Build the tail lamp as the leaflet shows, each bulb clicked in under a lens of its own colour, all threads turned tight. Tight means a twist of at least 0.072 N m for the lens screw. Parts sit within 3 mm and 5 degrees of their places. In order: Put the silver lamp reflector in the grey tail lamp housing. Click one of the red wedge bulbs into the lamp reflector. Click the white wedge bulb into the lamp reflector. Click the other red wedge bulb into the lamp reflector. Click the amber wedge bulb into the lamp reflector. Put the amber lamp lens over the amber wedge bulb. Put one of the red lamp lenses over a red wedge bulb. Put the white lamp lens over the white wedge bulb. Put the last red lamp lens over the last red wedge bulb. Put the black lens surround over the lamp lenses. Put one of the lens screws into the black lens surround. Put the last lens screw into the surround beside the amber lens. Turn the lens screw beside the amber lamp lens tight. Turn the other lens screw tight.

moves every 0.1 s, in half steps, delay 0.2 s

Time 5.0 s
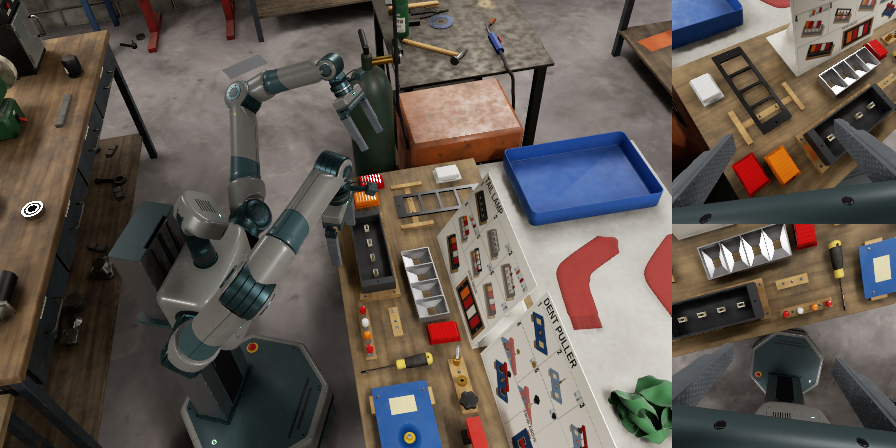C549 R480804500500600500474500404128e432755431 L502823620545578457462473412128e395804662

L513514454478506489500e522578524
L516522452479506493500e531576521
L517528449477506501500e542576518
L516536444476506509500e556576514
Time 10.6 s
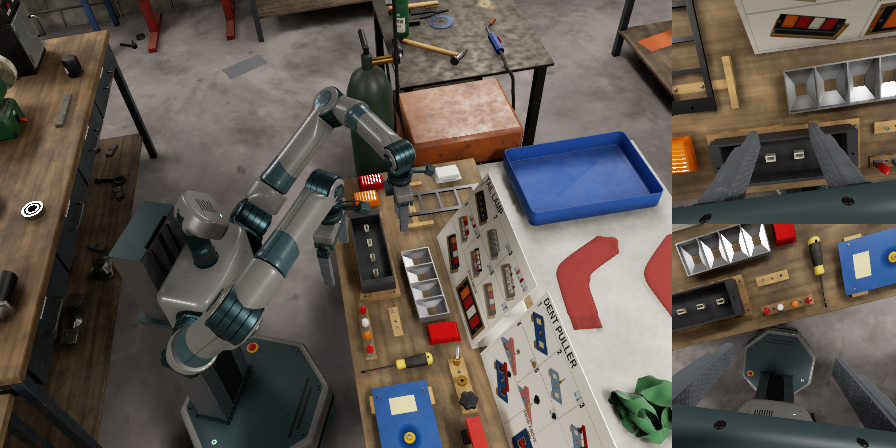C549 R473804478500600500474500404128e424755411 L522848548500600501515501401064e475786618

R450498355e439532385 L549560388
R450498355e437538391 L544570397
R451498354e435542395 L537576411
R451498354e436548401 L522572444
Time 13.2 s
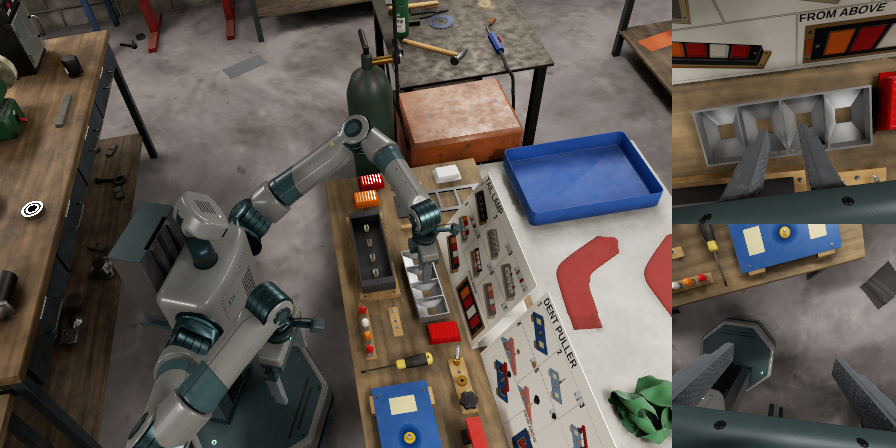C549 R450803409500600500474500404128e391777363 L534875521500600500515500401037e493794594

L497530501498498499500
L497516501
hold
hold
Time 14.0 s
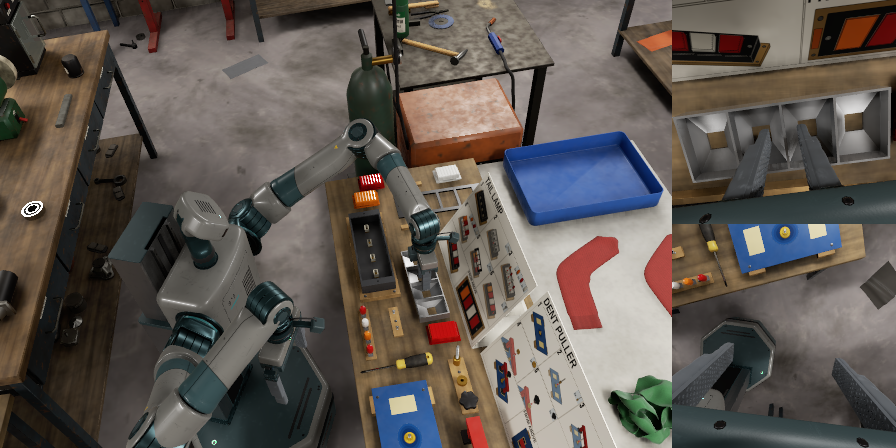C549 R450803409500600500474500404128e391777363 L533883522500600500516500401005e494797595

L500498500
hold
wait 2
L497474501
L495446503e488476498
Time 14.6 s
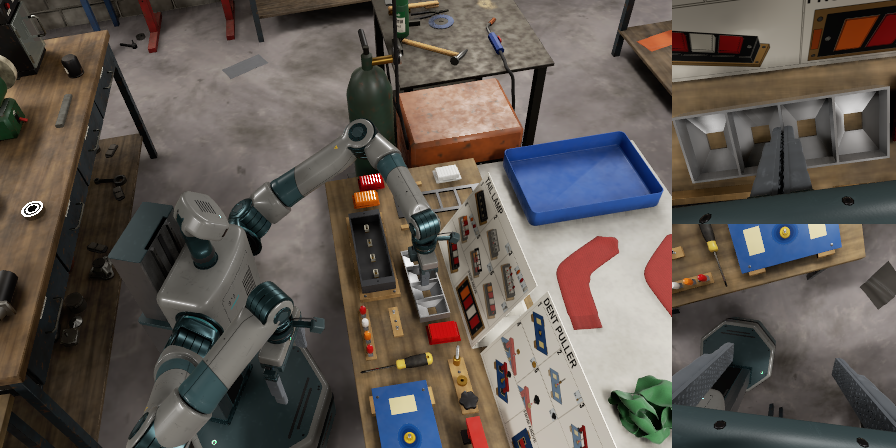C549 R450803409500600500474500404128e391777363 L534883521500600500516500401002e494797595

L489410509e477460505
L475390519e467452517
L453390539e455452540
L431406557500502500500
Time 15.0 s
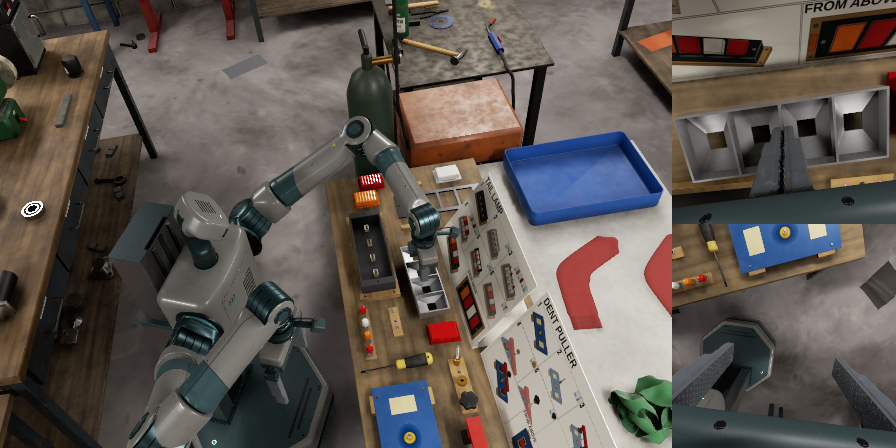C549 R450804409500600500474500404128e391776363 L533873522500600500516500401004e490791597

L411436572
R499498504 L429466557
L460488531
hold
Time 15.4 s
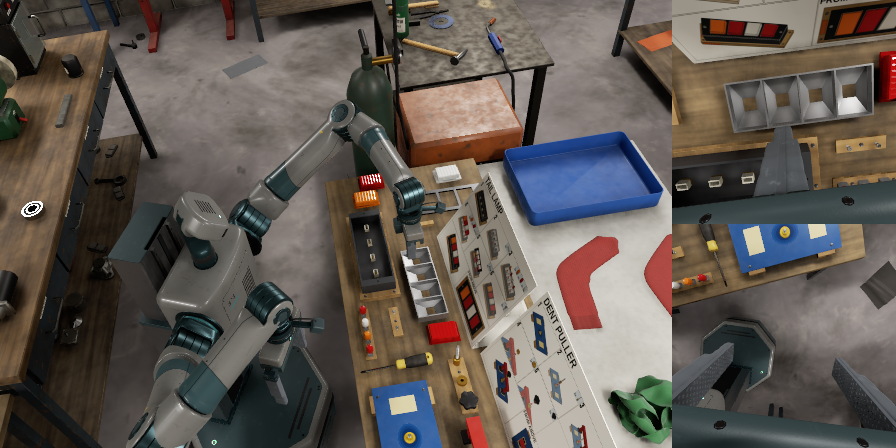C549 R450803409500600500474500404128e391777363 L520857532501600499515499401000e480786610

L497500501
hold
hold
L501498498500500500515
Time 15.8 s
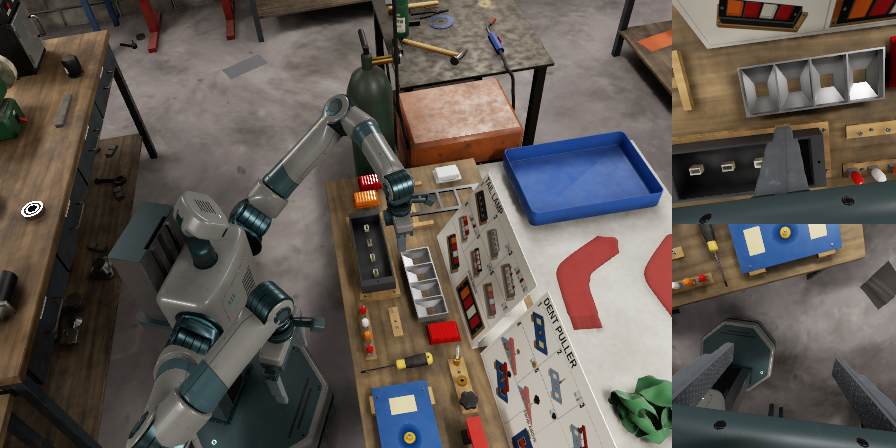C549 R450804409500600500474500404128e391776363 L518857534500600500515500401000e480786611

L521504482
L547514461502500501536
L570536439
L579556431500502500500e558524412
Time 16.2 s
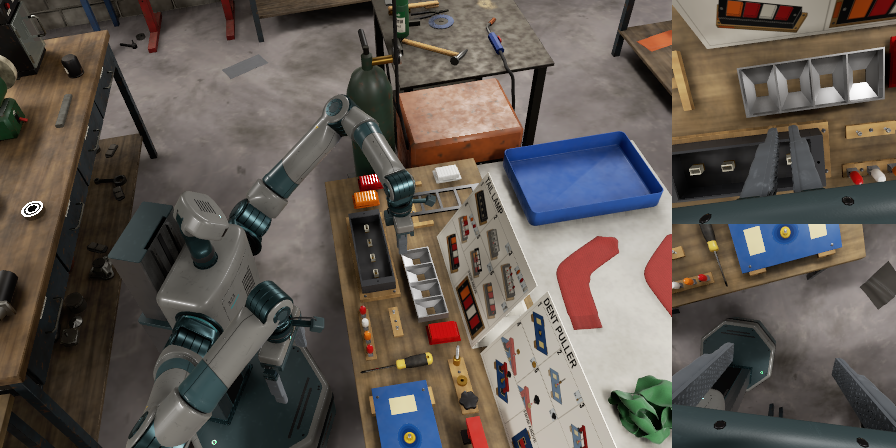C549 R450803410500600500474500404128e391776363 L520857533500600500515500401030e482786607

L559568450
L531566476
L508546494
hold
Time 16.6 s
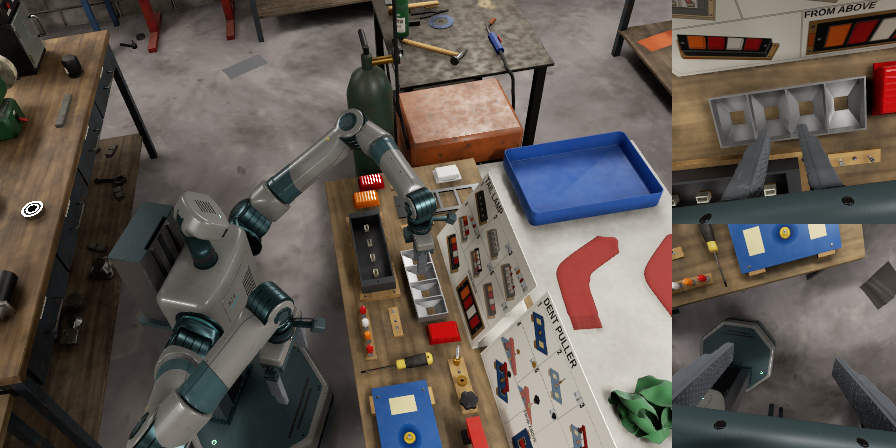C549 R451804409500600500474500404128e391776363 L532867522499600500514501401036e491791595

hold
hold
hold
L497516501
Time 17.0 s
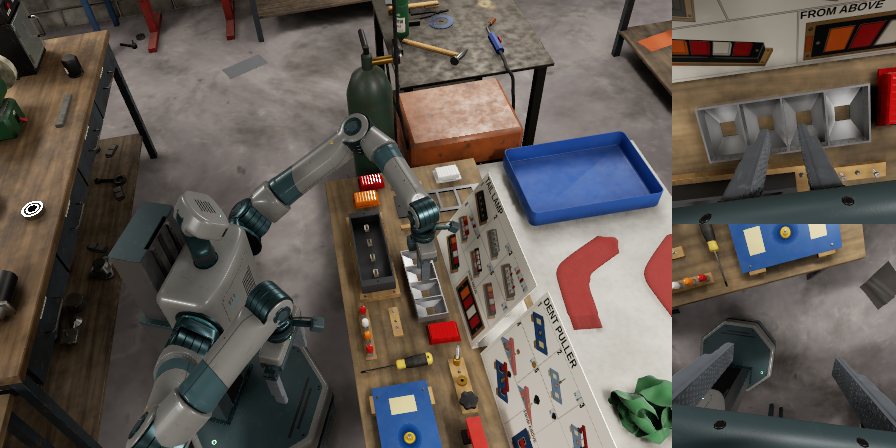C549 R450803409500600500474500404128e391776363 L533871522500600500514500401036e491792596

L498532499
L500548500
L500548500501500498500
L499542502e508514494
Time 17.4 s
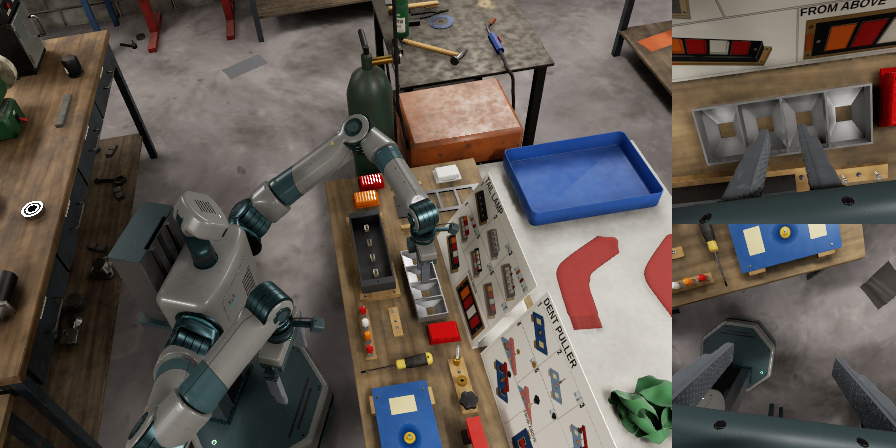C549 R450803409500600500474500404128e391776363 L533875522500600500514500401036e493795596

L497532501
R497498501 L497516501
hold
hold
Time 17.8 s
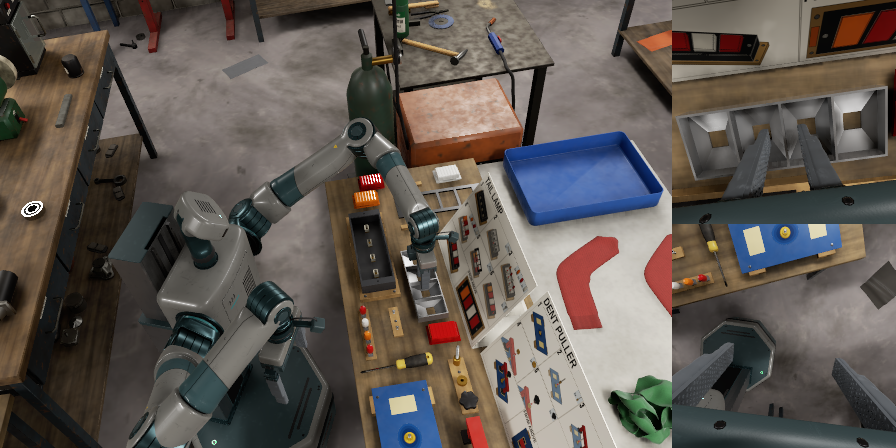C549 R450804409500600500474500404128e391777363 L533883522500600500514500401036e494797595

L499498502500500500464
hold
hold
hold
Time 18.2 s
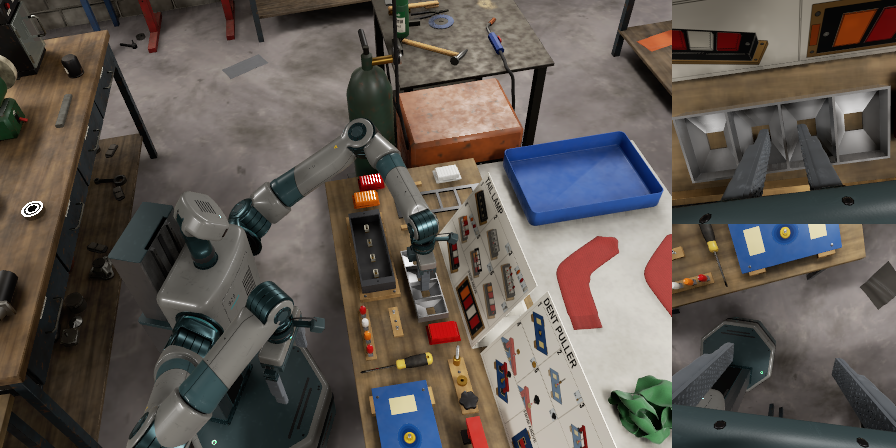C549 R450803409500600500474500404128e391776363 L533883522500600500514500401012e494797595

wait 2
L497474501
L495446503
L489410507
L475390517e469456517
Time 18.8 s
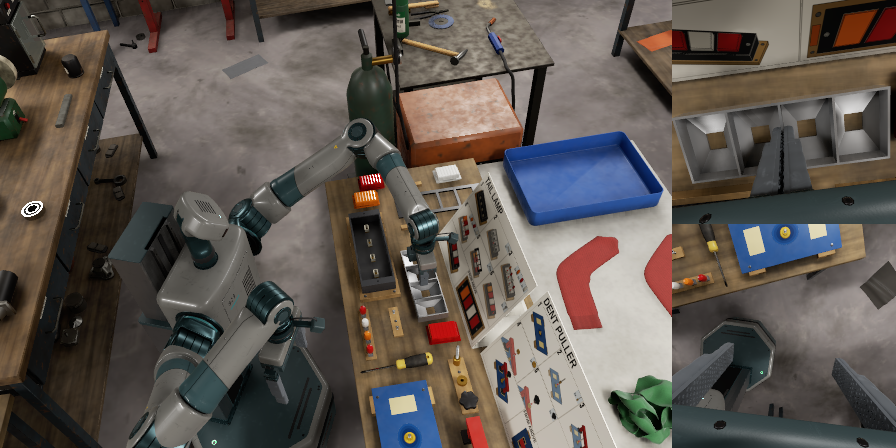C549 R450804409500600500474500404128e391777363 L533881522500600500514500401002e493795595

L454390538e456452538
L431404555e447460560
L411434572e442476582
L399460583499502502500e440492594
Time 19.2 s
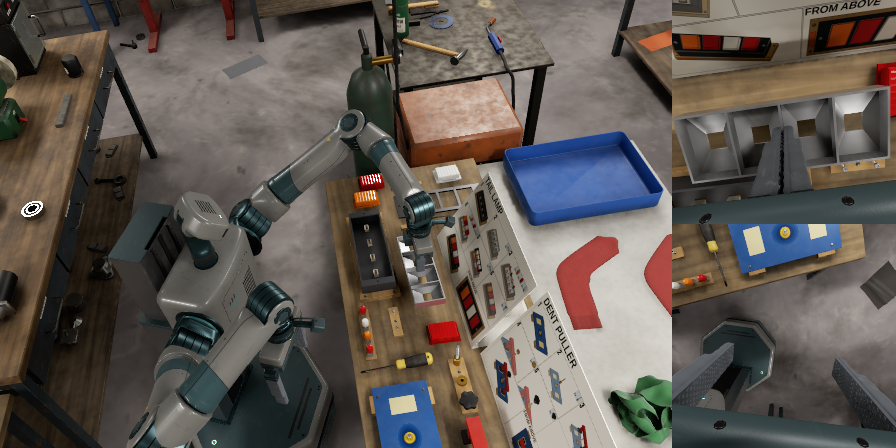C549 R450804409500600500474500404128e391777363 L528863526501600500514500401002e485787603

L393482589e438506600
L393496589e438518600
L394504587501502503500e439526596
L402510580e444532587
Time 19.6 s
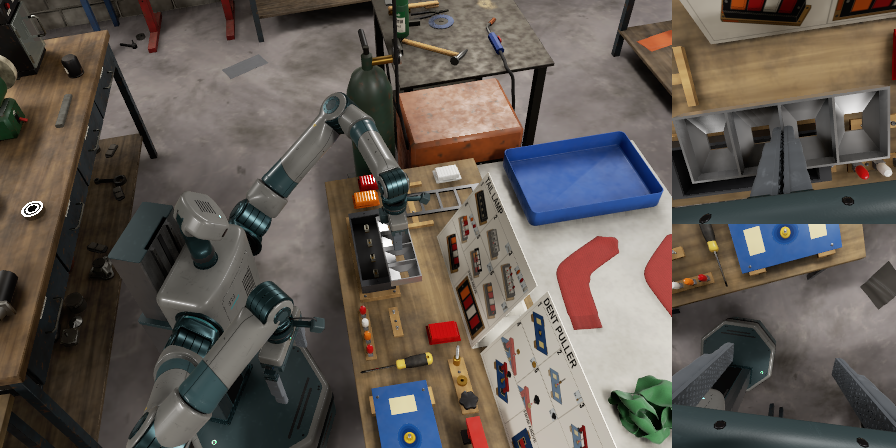C549 R450803409500600500474500404128e391777364 L510856540501600499513499401002e473787621

L429524557e464532560
L460534533
L483528513
hold
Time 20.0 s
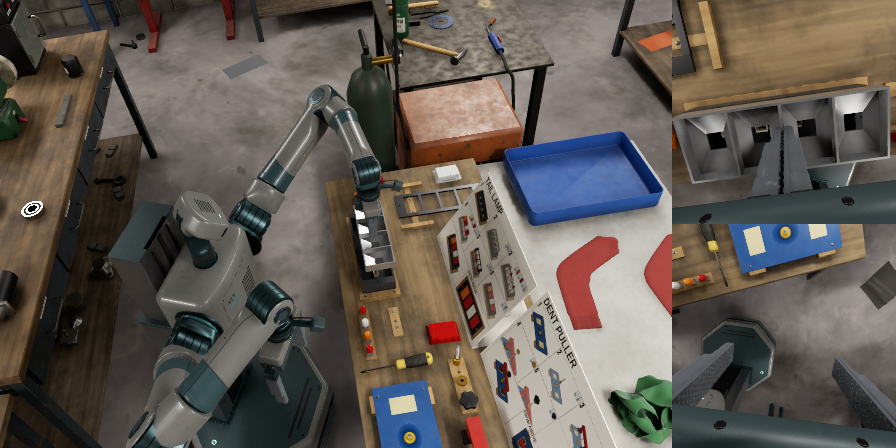C549 R450803410500600500474500404128e391777363 L495859553501600499512499401002e466793633

hold
hold
L496510499
L497522497
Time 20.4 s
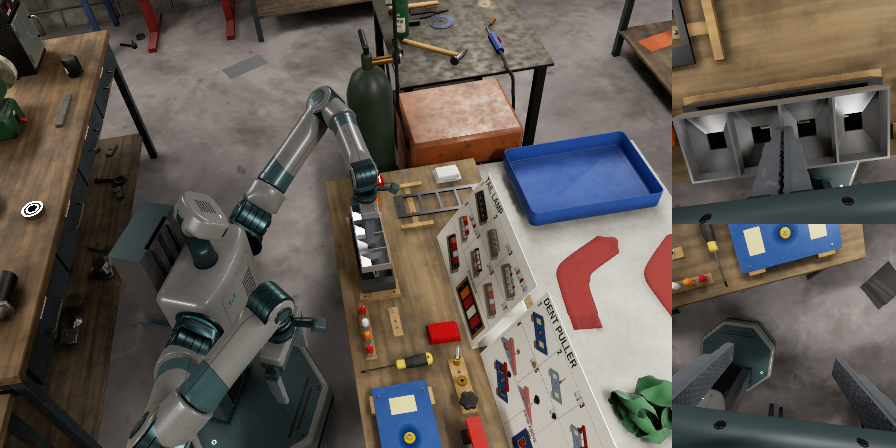C549 R450804409500600500474500404128e391776363 L494862554500600500512500401002e466794634

L497534497
L499538497
L498538499
L497536501
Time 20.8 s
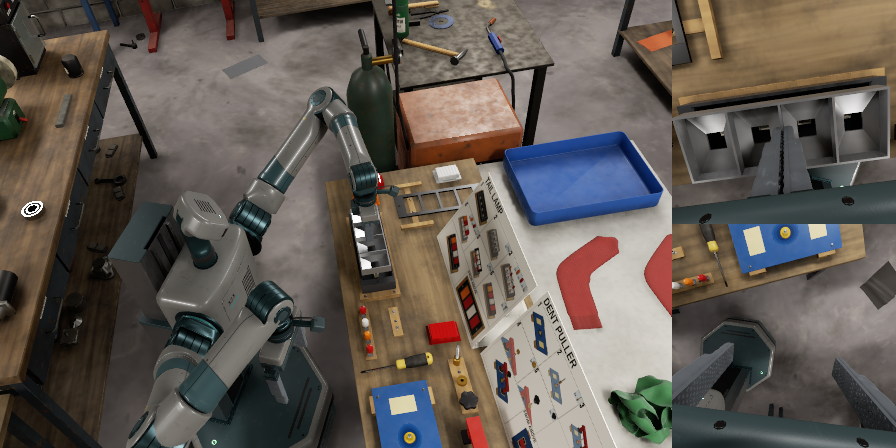C549 R450803409500600500474500404128e391776363 L494866554500600500512500401002e467796634

L497534501
L497534501
L498530499e507508498
L498526499e505504497
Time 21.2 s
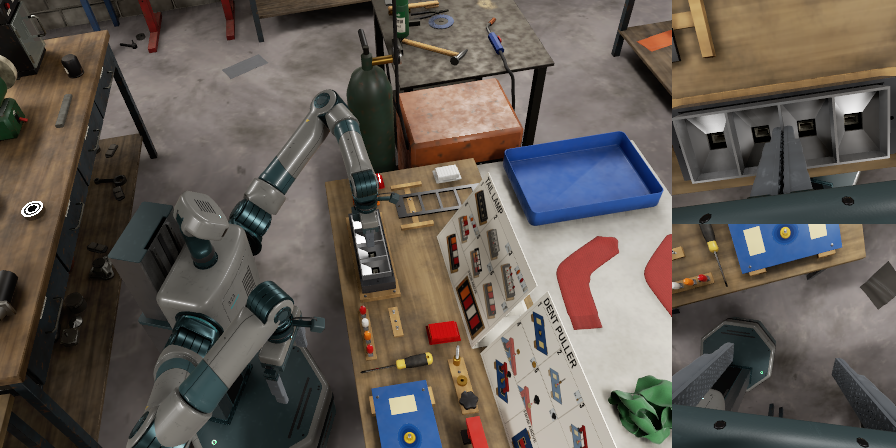C549 R450803409500600500474500404128e391776364 L494873554500600500512500401002e469799634

L498516499
hold
hold
hold
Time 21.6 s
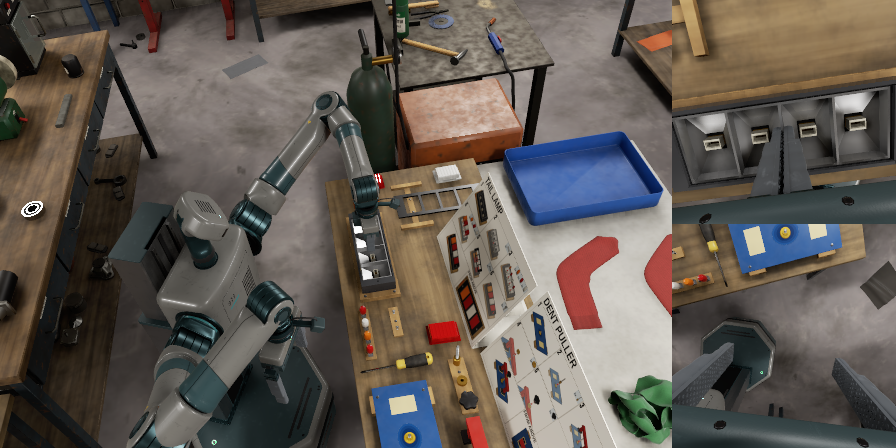C549 R450803409500600500474500404128e391777364 L494877554500600500512500401002e469799634

L497502501500500500518
hold
hold
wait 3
L498496499
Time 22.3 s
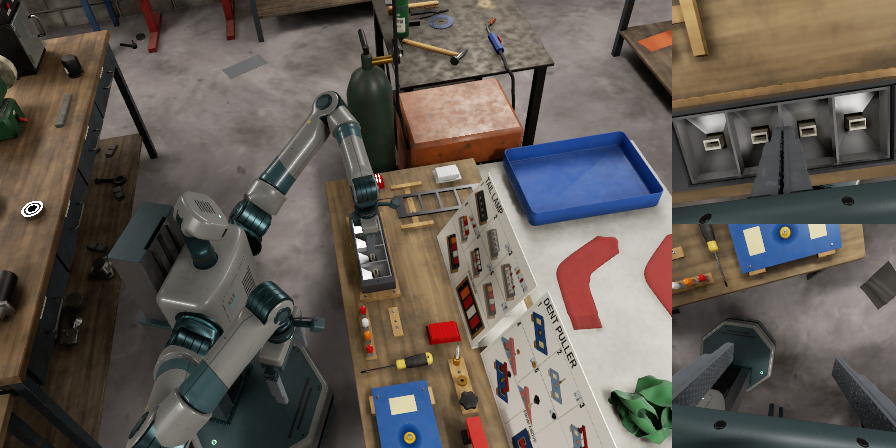C549 R450804409500600500474500404128e391777364 L494877554500600500512500401014e469799634

L498474499
L498446493500500500503
L495416463
L493412426500500500503
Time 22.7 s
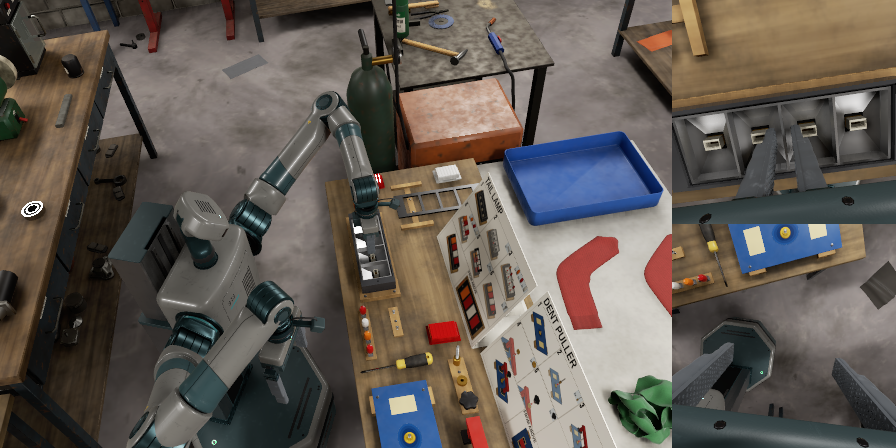C549 R451804409500600500474500404128e391777364 L494875553500600500512500401022e469798634

L492432388e536418396
L493458365500500500503e545420374
L493480355
L492492352500500500503
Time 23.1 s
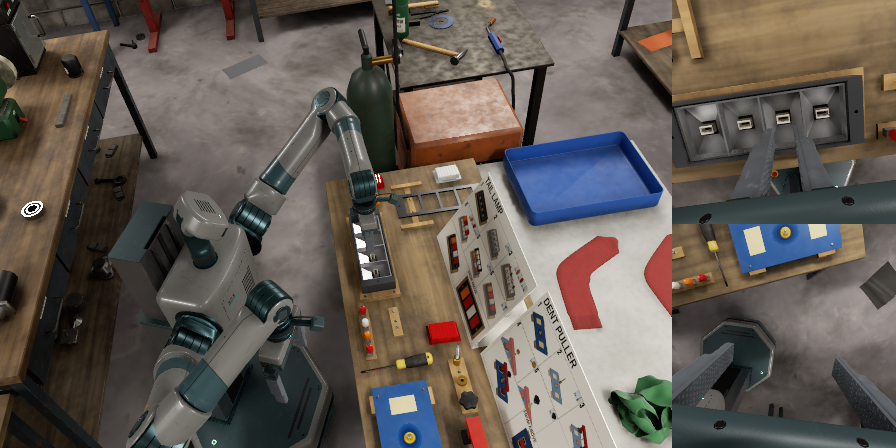C549 R450803410500600500474500404128e391777364 L493862539500600500512500401028e473784618

L490498351
L492498350498500499503e538468351
L492498350e529476352
L492500350e523484352
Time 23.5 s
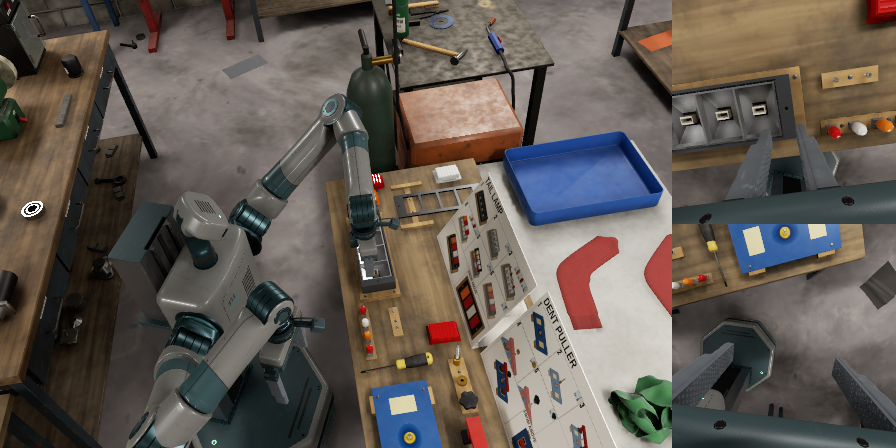C549 R450804409500600500474500404128e391776364 L492860513500600501512501401034e482776591

L492502350e521494353
L493508353e516502356
L493520359e514514361
L493536374496502499503e512526373
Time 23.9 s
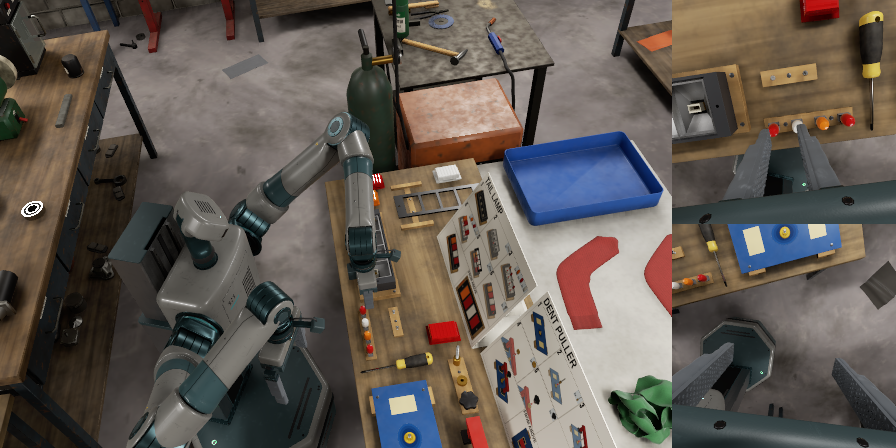C549 R450803409500600500474500404128e391776364 L491860485500600501512501401034e485773564

L494548414e512530411
L499552458
L501538490
hold
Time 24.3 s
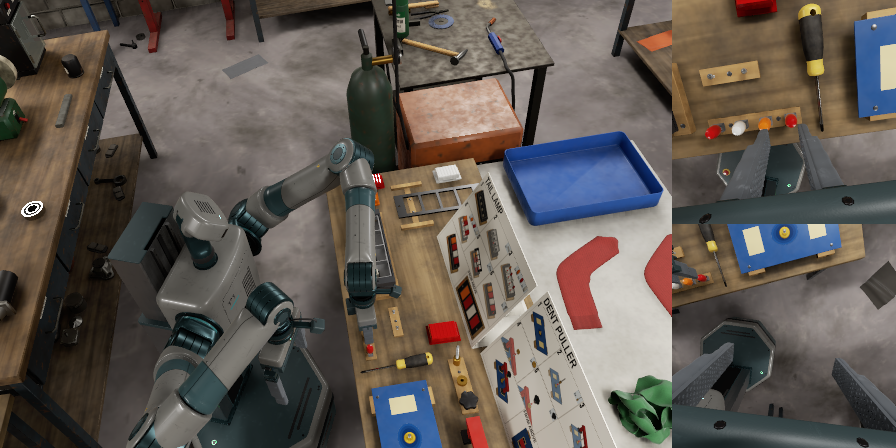C549 R450804409500600500474500404128e391776364 L490867465500600501512501401037e487778546

hold
L499498502
hold
hold
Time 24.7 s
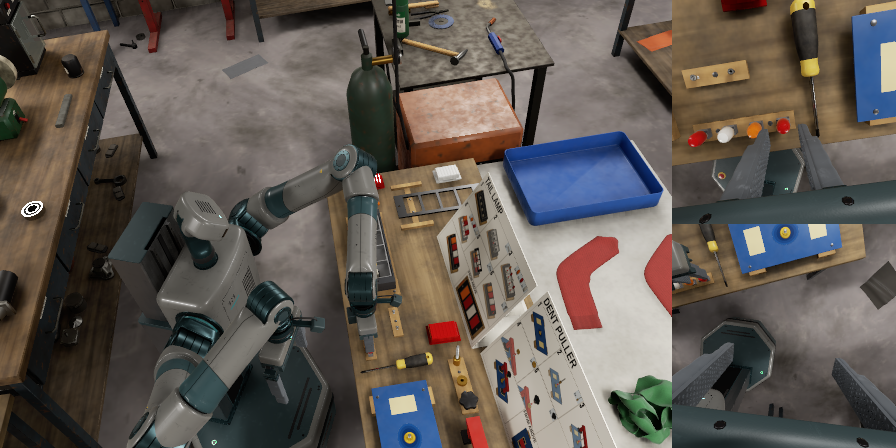C549 R450803409500600500474500404128e391776364 L490871464500600500512500401037e488779546

hold
hold
hold
L499512504500498500500
L501524504
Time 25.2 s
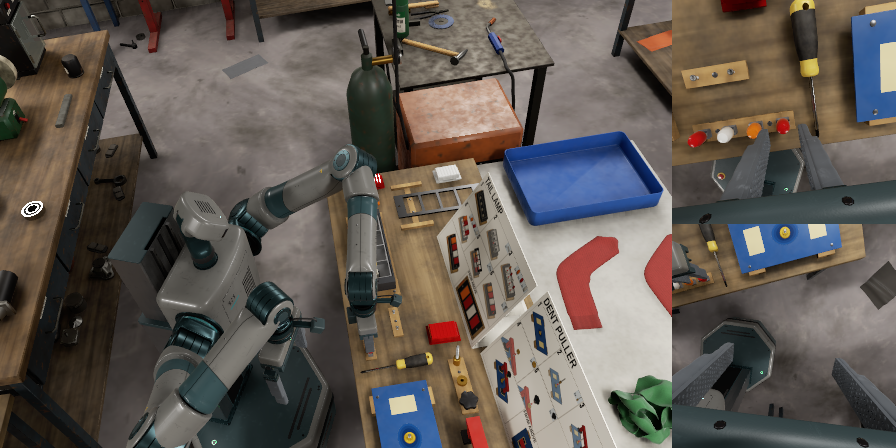C549 R450804409500600500474500404128e391776364 L490871464500600500512500401037e488779546

L500536506
L501538504
L499534504
L497524501
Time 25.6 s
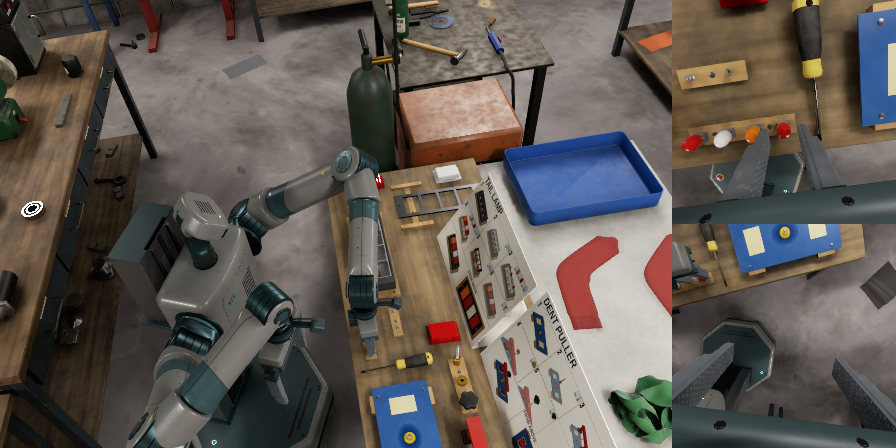C549 R450804409500600500474500404128e391776364 L490876465500600500512500401037e489781546

L497512501
hold
hold
L499498504500500500463
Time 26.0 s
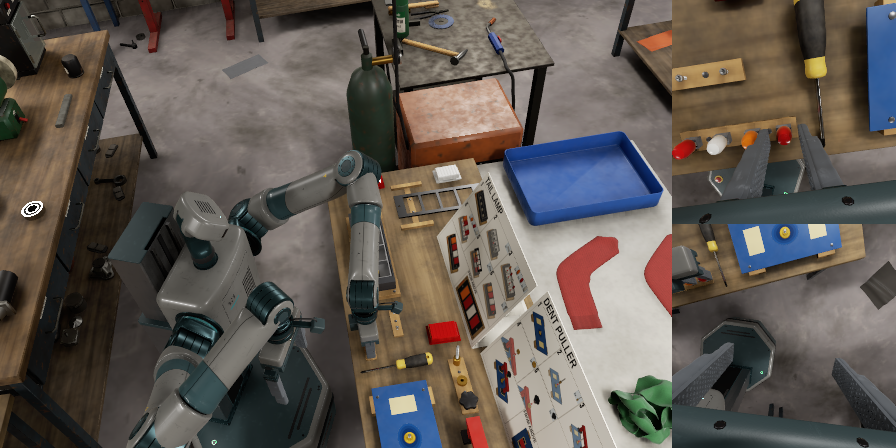C549 R450804409500600500474500404128e391776364 L490880465500600500512500401037e490783545

hold
hold
hold
hold
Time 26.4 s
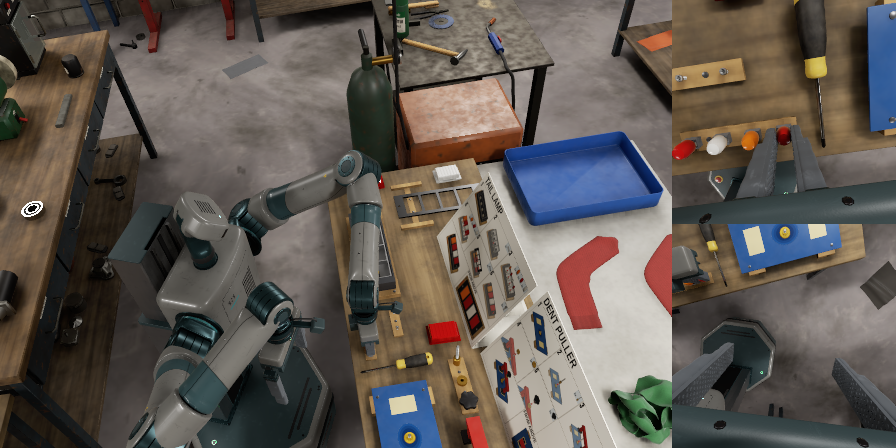C549 R450804409500600500474500404128e391776364 L490880465500600500512500401018e490783545

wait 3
L499498504
hold
hold
L499472504e493488502
L500442506e484476510
L499404521e478462529
L502386539e477458551
L506394573e478460581
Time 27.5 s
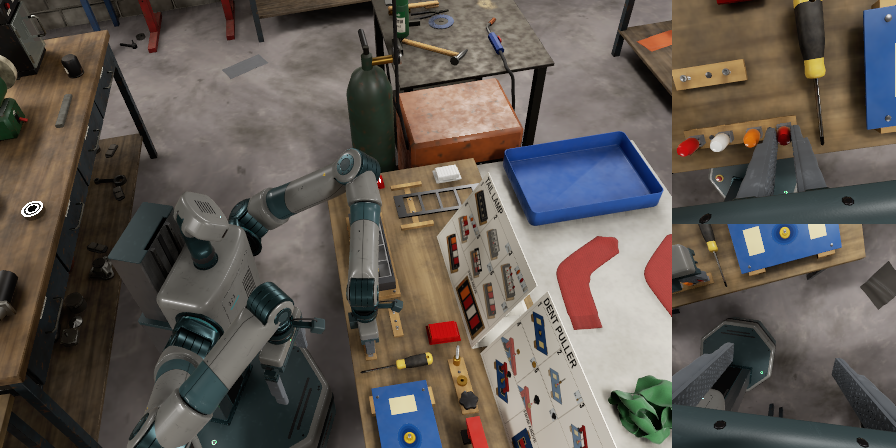C549 R450804409500600500474500404128e391776364 L490874465500600500512500401018e488779547

L508416604e482470606
L512448630e489486625
L513472641e490500634
L513490647e487512637
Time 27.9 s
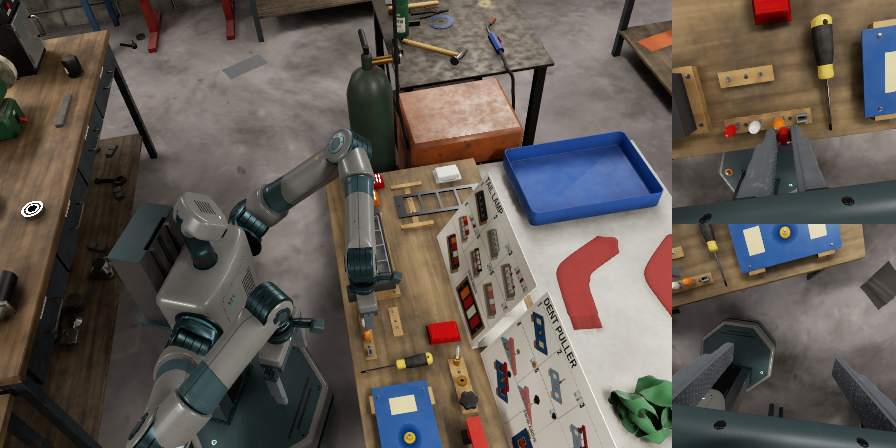C549 R450804409500600500474500404128e391776364 L492856479501600499512499401018e484772566

L512498649e484520638
L512502649e481528637
L514510645e477536634
L512528637e479546622
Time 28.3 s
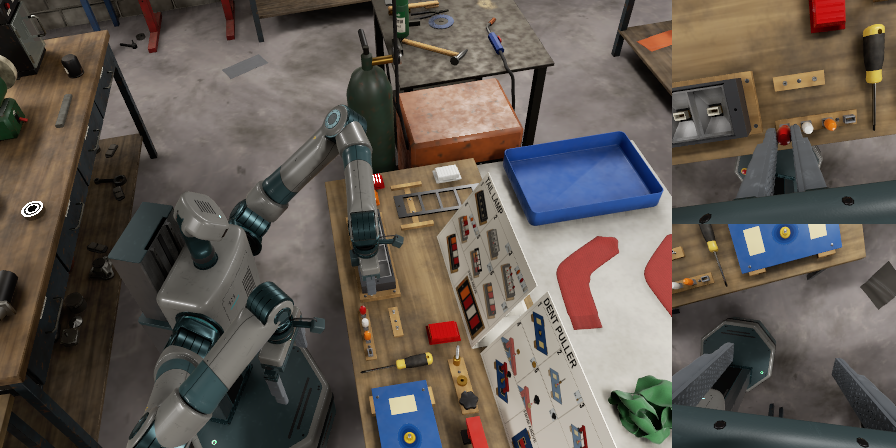C549 R450804409500600500474500404128e391776363 L494854504500600499512499401018e481775592

L511546619e482552606
L507558582e495546568
L503558541e507534530
L500538513
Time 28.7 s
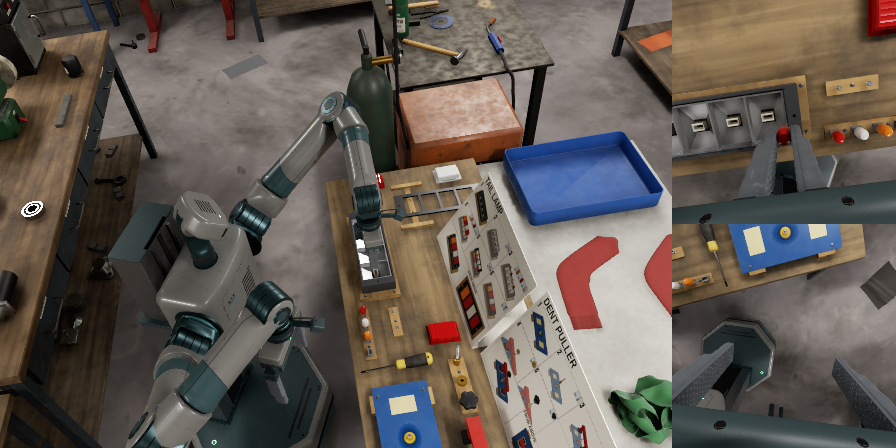C549 R450803409500600500474500404128e391777363 L497859528500600499512499401018e477783612

hold
hold
hold
L497500501
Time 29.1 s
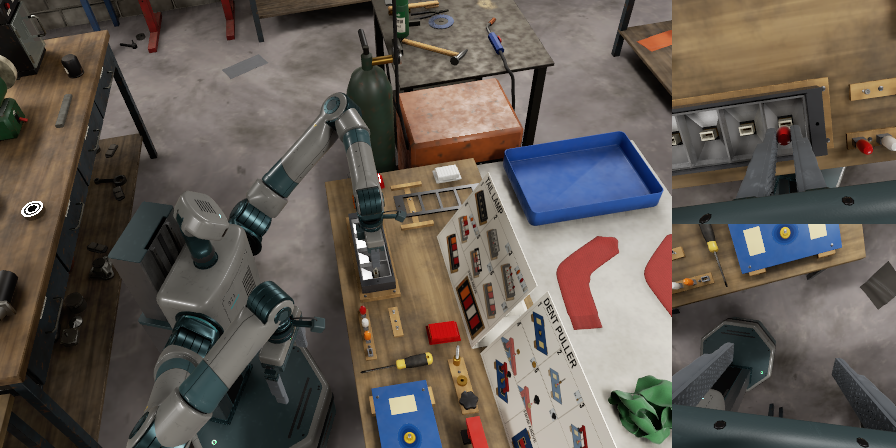C549 R450804409500600500474500404128e391776363 L497866531500600500512500401018e478785613

hold
hold
L498500499
L499500497
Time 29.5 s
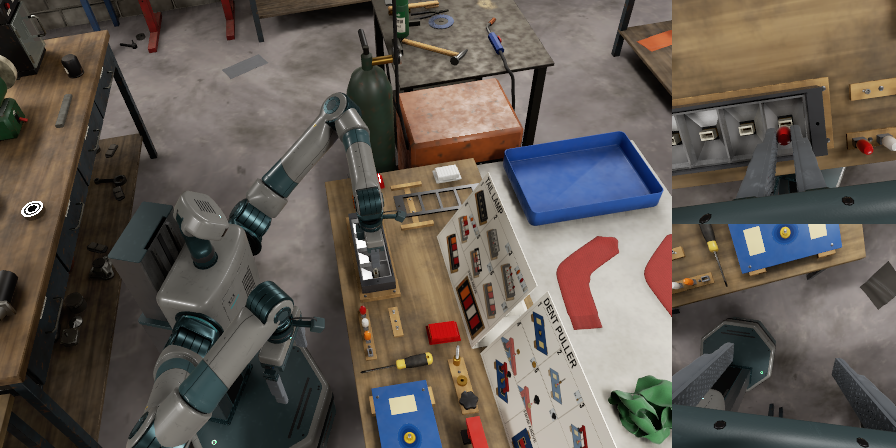C549 R450804409500600500474500404128e391776363 L497866531500600500512500401018e478786613

hold
L498498499
hold
hold
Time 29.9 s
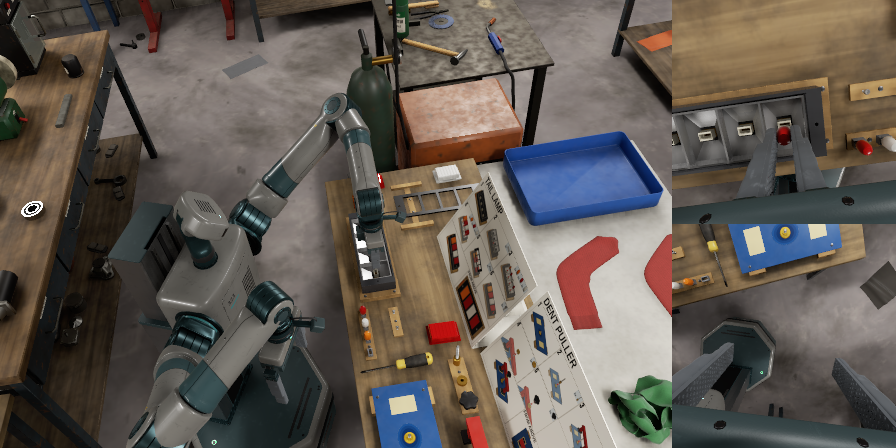C549 R450804409500600500474500404128e391776363 L497866530500600500512500401018e479786612

L497506501
L496512499
L496520499
L498522499
L497524501
L499522502
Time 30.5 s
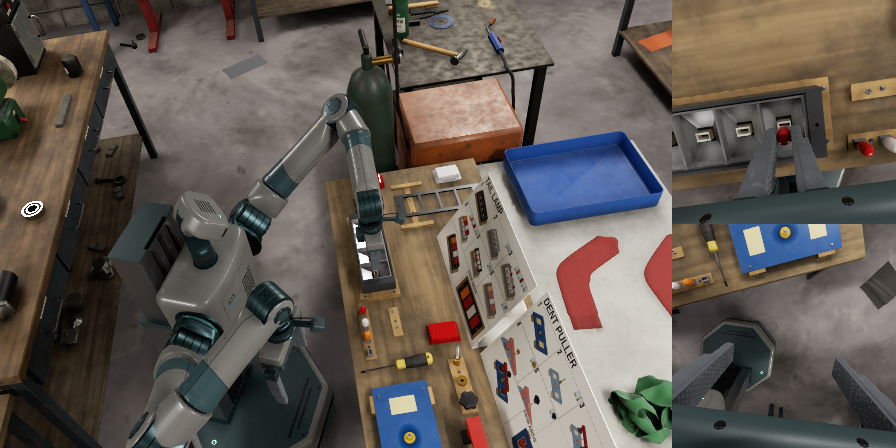C549 R450804409500600500474500404128e391776363 L497869530500600500512500401018e480787612

L497522501
L497522501
L497522501
L497520501
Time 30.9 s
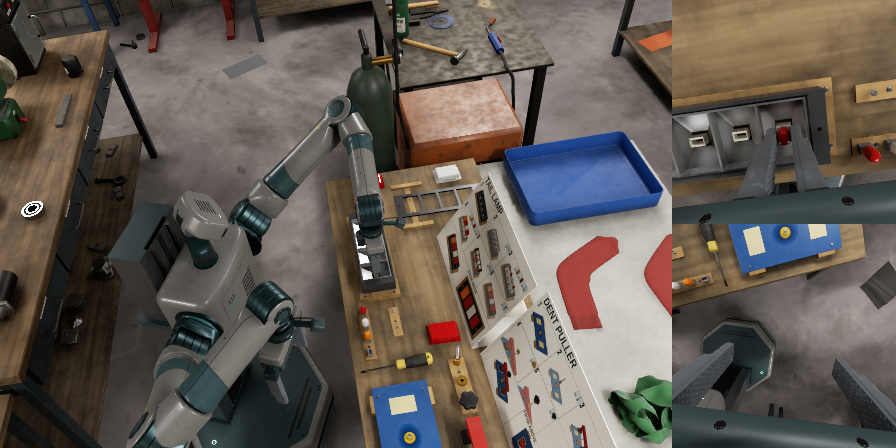C549 R450803409500600500474500404128e391776363 L497873530500600500512500401018e481789612

L497518501
hold
L497510501
L497502501
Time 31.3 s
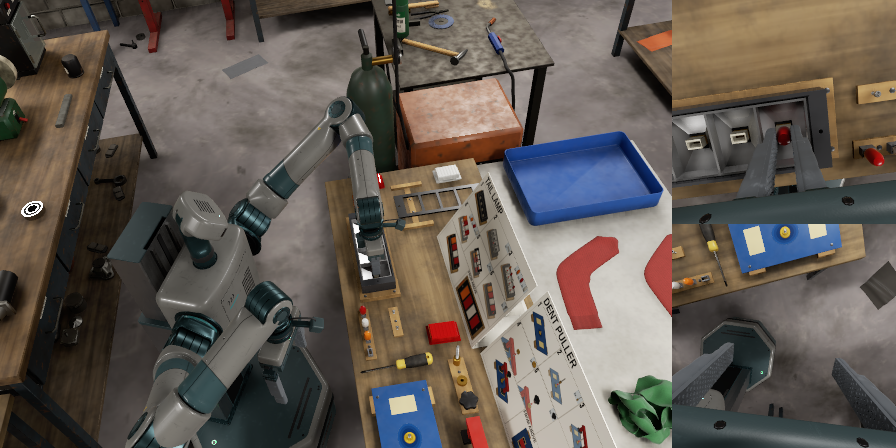C549 R450803409500600500474500404128e391776363 L497874530501600500513500401018e482789612

L497498501
L497492501e496494499
hold
hold
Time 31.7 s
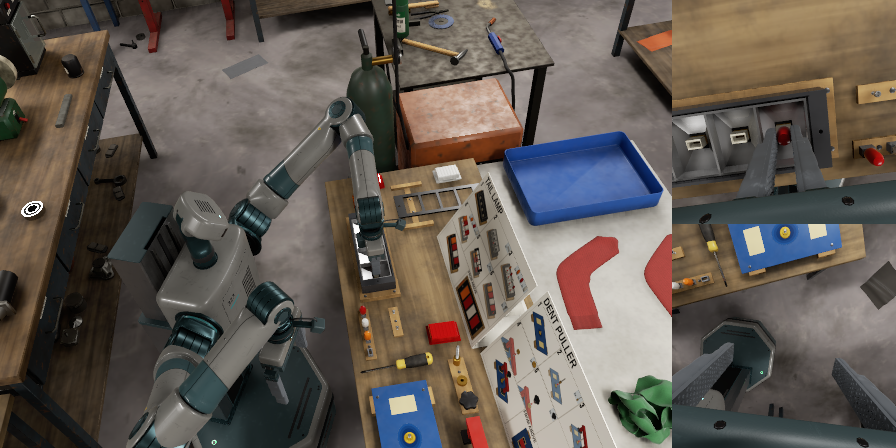C549 R450804409500600500474500404128e391777363 L497874530500600500513500401018e481789612

hold
hold
L497492501499500502512
hold
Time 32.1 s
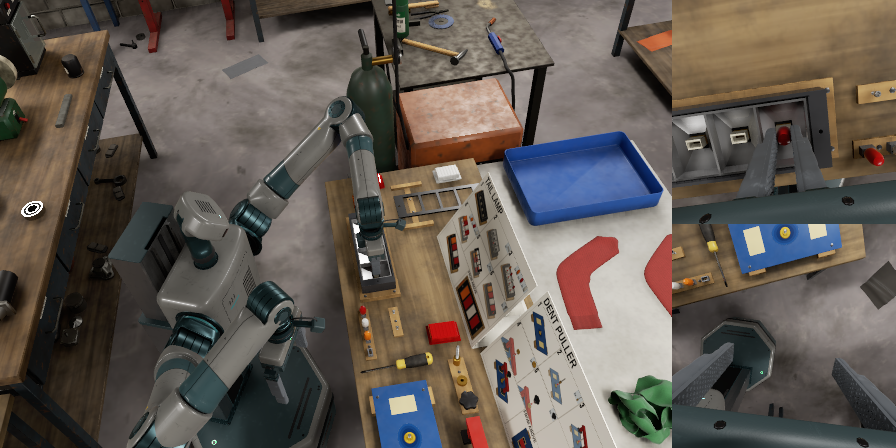C549 R450803409500600500474500404128e391776364 L497874530500600500512500401018e481788612

hold
hold
L498496499
L498476499
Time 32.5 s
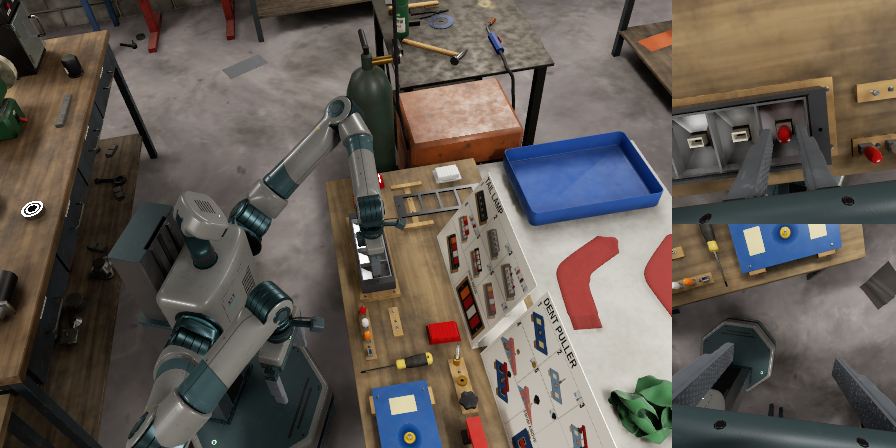C549 R450803409500600500474500404128e391776363 L497873530500600500512500401030e481788612

L496452492
L489436463
L482434427501500498503e504450430
L476450393e515446396
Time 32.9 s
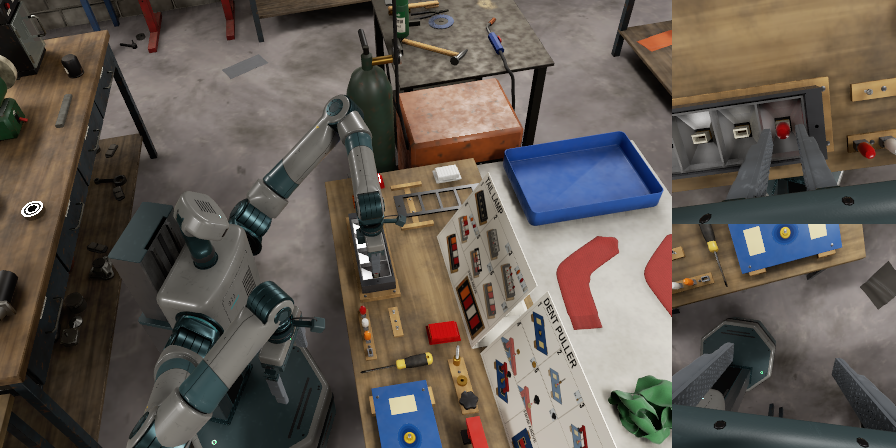C549 R450803410500600500474500404128e391776364 L497867528500600500513500401030e480785610

L471472375e521452377
L470492366e524466367
L469504368e523476366
L471522377e523490373
